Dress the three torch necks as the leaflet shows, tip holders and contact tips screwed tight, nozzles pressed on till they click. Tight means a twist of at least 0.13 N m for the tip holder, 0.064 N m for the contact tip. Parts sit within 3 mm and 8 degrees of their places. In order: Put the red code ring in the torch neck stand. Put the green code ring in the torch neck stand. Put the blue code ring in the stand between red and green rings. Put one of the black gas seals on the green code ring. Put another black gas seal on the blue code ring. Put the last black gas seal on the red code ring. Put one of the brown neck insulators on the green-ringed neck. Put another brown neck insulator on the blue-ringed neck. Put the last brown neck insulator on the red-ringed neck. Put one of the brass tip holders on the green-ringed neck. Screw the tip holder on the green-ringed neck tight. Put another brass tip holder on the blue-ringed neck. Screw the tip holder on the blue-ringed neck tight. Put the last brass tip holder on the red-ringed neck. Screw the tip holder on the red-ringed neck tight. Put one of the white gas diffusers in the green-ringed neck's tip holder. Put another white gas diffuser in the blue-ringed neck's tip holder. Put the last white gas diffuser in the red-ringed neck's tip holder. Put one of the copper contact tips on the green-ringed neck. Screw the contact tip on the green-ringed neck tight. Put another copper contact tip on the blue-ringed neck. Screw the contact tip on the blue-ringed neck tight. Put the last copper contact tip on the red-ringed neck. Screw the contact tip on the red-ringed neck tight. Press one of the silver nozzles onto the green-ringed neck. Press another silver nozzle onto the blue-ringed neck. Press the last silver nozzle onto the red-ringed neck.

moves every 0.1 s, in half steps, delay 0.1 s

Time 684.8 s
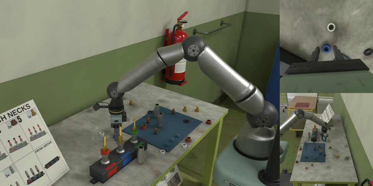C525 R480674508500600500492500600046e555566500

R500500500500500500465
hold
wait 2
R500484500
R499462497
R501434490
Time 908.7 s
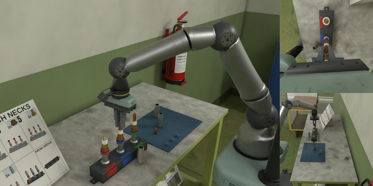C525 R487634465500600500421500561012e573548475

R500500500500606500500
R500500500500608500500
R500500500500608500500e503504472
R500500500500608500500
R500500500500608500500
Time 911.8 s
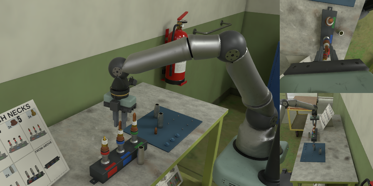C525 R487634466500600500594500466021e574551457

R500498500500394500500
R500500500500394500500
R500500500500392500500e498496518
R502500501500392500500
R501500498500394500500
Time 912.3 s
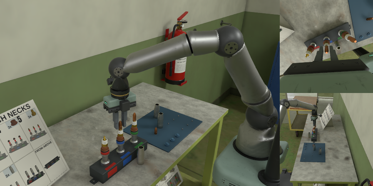C525 R487634466500600500578500563021e574549464

R499500502500394500500
R500500500501394498500
R500500500501394498500
R500500500500394500500
R500500500500394500500
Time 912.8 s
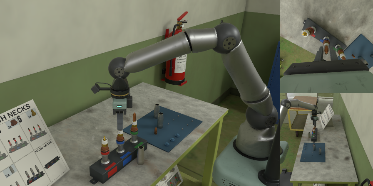C525 R487634465500600500486500599021e573548470

R500500500500392500500
R500500500500400500500e497498514
R500500500500414500500
R500500500500438500500
R499500502500468500500
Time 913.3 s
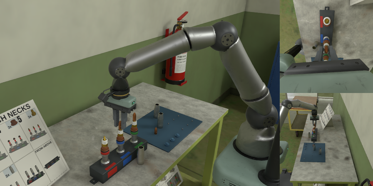C525 R487634465500600500411500545021e573548475

R500500500500488500479
R500500500
hold
hold
R499500502500518500500
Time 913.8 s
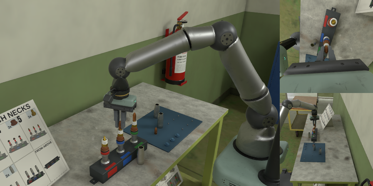C525 R487634465500600500405500531012e573548476

R499500502500550500500
R500500500500578500500
R500500500500596500500
R500500500500604500500
R500500500500608500500
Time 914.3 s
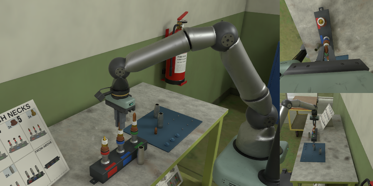C525 R487634465500600500434500575012e573548473

R500500500500608500500e503504473
R500500500500608500500
R500500500500608500500
R500500500500606500500
R500500500500608500500
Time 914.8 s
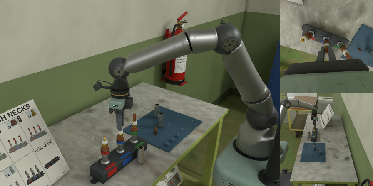C525 R487634466500600500532500595012e573549467

R500500500500608500500
R500500500500608500500e501506471
R500500500500608500500
R500500500500608500500
R498500499500606500500
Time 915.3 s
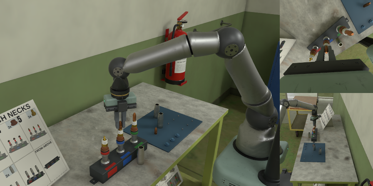C525 R487634466500600500598500520012e574550460

R498500499500608500500
R498500499500608500500
R498500499500600500500
R498500499500586500500e499512470
R498500499500560500500
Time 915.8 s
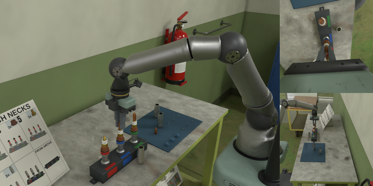C525 R487634466500600500569500427012e574552454

R498500499502526501500
R498500499500506500500
R498500499500500500500
hold
R498500499500498500510
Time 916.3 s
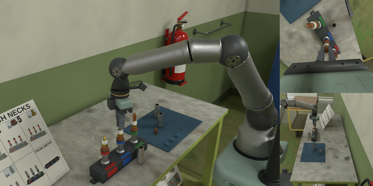C525 R487634466500600500546500411012e574553451

R498500499500498500509
hold
hold
R500500500500482500500
R500500500500452500500
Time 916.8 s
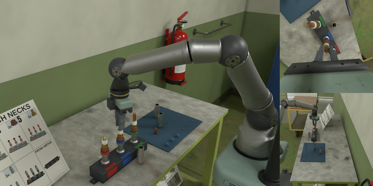C525 R487634465500600500548500412021e573554451

R499500502500424500500
R500500500500406500500
R500500500500396500500
R500500500500394500500
R500500500500394500500
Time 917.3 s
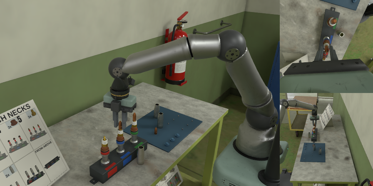C525 R487634465500600500597500476021e574551457

R500500500500394500500
R502500501500394500500
R500500500500392500500e500496519
R500498500500392500500
R500500500500394500500
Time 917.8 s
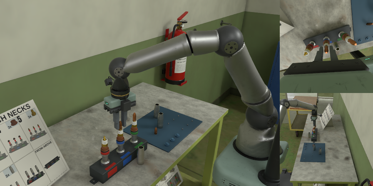C525 R487634466500600500571500571021e574549464

R499500502500394500500
R500500500501392498500
R500500500501392498500
R500500500500394500500
R500500500500394500500
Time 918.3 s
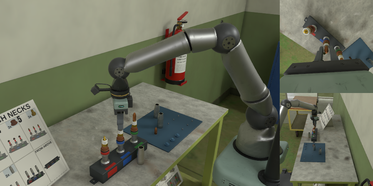C525 R487634466500600500475500597021e573548470

R500500500500394500500e499498515
R500500500500402500500
R501500498500414500500
R500500500500438500500
R500500500500468500500
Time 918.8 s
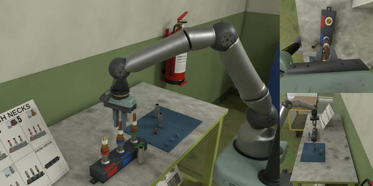C525 R487634465500600500408500540021e573548475

R500500500500488500479
hold
hold
R499500502500500500500
R499500502500518500500
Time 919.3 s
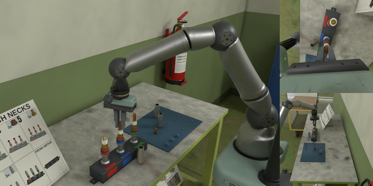C525 R487634465500600500405500531012e573548476

R499500502500548500500
R500500500500576500500
R500500500500596500500
R500500500500606500500
R500500500500608500500
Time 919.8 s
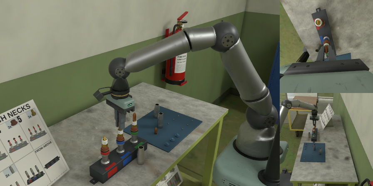C525 R487634465500600500442500582012e573548474

R500500500500608500500e503502473
R500500500500608500500
R500500500500606500500
R500500500500606500500
R500500500500608500500
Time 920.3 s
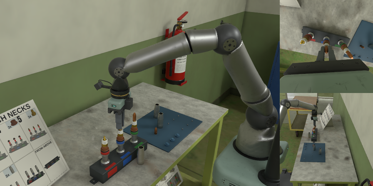C525 R487634466500600500541500591012e573549467

R500500500500608500500
R500500500500608500500e501506471
R500500500500608500500
R500500500500608500500
R498500499500608500500
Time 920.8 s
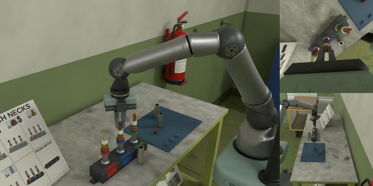C525 R487634466500600500599500510012e574550460

R498500499500608500500
R498500499500606500500
R498500499502600501500
R498500499500586500500e499512470
R498500499500560500500
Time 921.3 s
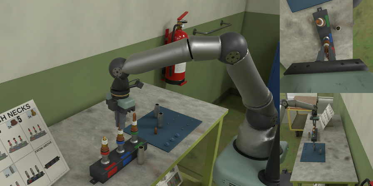C525 R487634466500600500563500422012e574552454

R498500499502528501500
hold
hold
R498500499500498500510
R498500499500498500509
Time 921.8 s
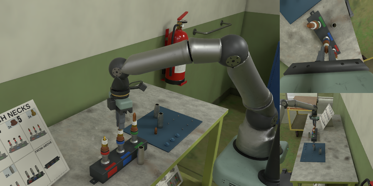C525 R487634466500600500546500411012e574553451

hold
hold
R500500500500494500500
R500500500500468500500
R499500502500438500500
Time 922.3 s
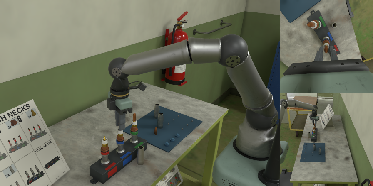C525 R487634465500600500551500414021e573553451

R499500502500414500500
R500500500500400500500
R500500500500394500500
R500500500500392500500
R500500500500394500500
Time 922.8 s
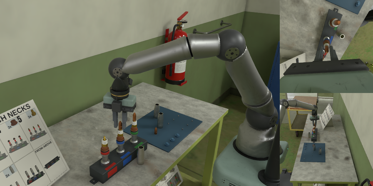C525 R487634466500600500599500486021e574551458

R502500501500394500500
R500500500500394500500
R500500500500394500500e498496518
R500500500500394500500
R500500500501394498500
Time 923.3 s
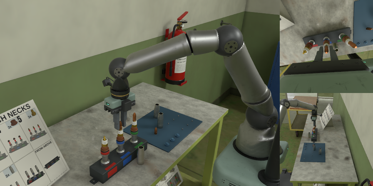C525 R487634466500600500563500578021e574549464

R500500500501394498500
R501500498500394500500
R500500500500392500500
R500500500500392500500
R500500500500394500500e499500516
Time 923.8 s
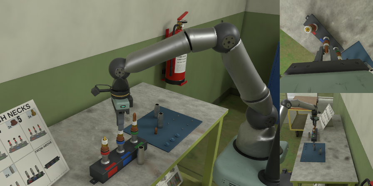C525 R487634466500600500466500594021e573548471

R500500500500396500500
R500500500500408500500
R500500500500424500500
R500500500500452500500
R500500500500480500479
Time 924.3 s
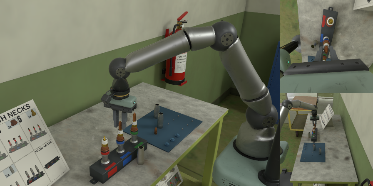C525 R487634465500600500407500536021e573548476

R500500500500494500500
hold
hold
R498500499500506500500
R498500499500534500500
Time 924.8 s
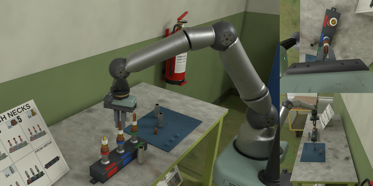C525 R487634466500600500405500531012e573548477

R498500499500564500500
R498500499500588500500
R498500499500602500500
R498500499500608500500e503500473
R498500499500610500500
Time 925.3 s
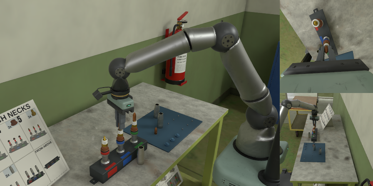C525 R487634466500600500450500587012e573548473

R498500499500610500500
R498500499500610500500
R498500499500610500500
R498500499500610500500
R498500499500610500500
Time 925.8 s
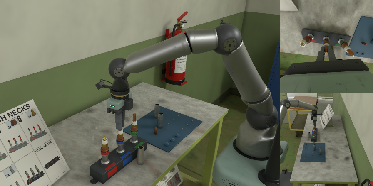C525 R487634465500600500550500587012e573549467

R498500499500610500500e502506469
R498500499500610500500
R498500499500610500500
R498500499500610500500
R500500500500608500500
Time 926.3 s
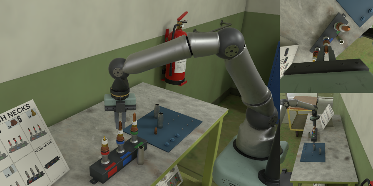C525 R487634465500600500600500501012e573550460

R500500500502610501500
R499500502502608501500
R500500500500594500500e499514470
R498500499500578500500
R498500499500546500500
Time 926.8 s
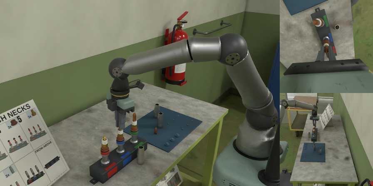C525 R487634465500600500558500419013e574553453

hold
hold
R500500500500500500515
hold
hold
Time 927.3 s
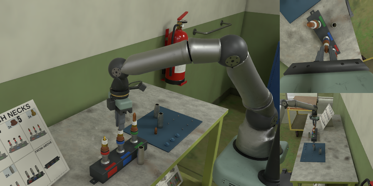C525 R487634465500600500547500412028e573554451

hold
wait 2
R501480503
R506460508500494500500
R519442525500474500500
R534438545500452500500
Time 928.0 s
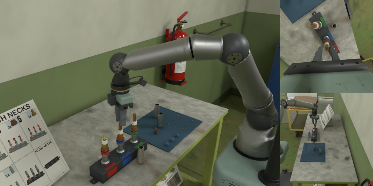C525 R488628467500600500551500414028e575552452

R552464566500432500500
R563498578500416500500
R565518585500410500500
R565522585500410500500
R565526583501410498500
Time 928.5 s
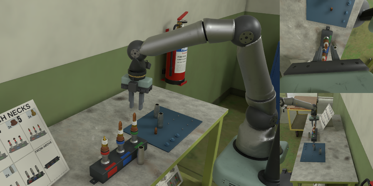C525 R503624487499600500595500470028e587541466

R565532583501412498500
R560544579500416500500
R554556571500424500500
R546572559502436501500e491500514
R537584548502448501500
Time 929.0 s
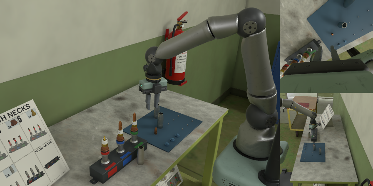C525 R520637508500600500589500546028e595537478

R527596532501464498500
R516598520501478498500
R505578510500490500500
R503550503
R502526501
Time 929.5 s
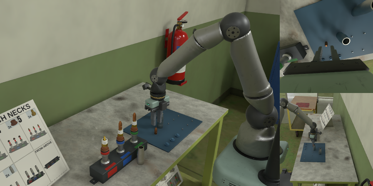C525 R525660515500600500574500567028e584541480

hold
hold
hold
R498516499
R498532499
R498538499
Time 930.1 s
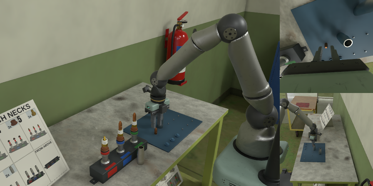C525 R525664515500600500574500567028e581543481

R501534498
R500522500
R500508500
hold
R500500500500498500473
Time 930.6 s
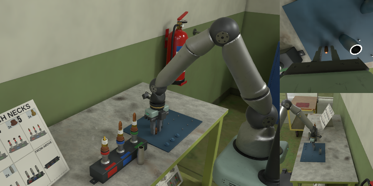C525 R525671515500600500575500567028e576545481

hold
hold
hold
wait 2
R500482500
R500460500
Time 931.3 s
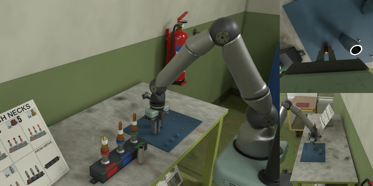C525 R525671515500600500574500567012e576545481

R501432498
R498410499
R498400499
R499400497500496500500
R491400489500488500500
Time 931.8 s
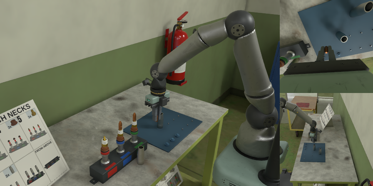C525 R525651515500600500574500567012e589539481

R482402477500476500500
R470414463501458498500
R460428449501440498500
R450448435500426500500e489506484
R444466427500418500500
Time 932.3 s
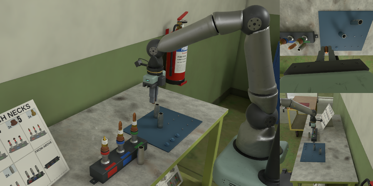C525 R519626507500600500548500587012e599535481

R441482423500414500500
R441490425498414499500
R441494423498414499500
R443498424500414500500
R443498424499414502500
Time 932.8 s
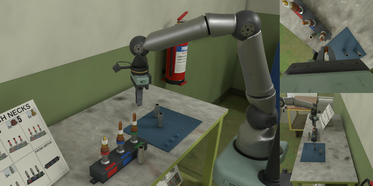C525 R502620486501600500469500595012e589539476

R441496423499414502500
R441496423500414500500
R441496423500414500500e446532478
R442496426499414502500e446536478
R444502427499416502500e445542482
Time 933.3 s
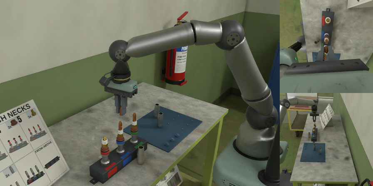C525 R486619464501600500409500540012e575547471

R450524435500426500500e446544484
R459544446498440499500e453540484
R477548469497464501500e472526491
R491540489499486502500
R499520497
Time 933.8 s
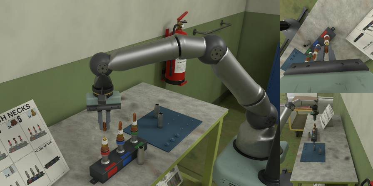C525 R474627449501600500402501480012e562557467

R500506500
hold
hold
R500504500
R500506500
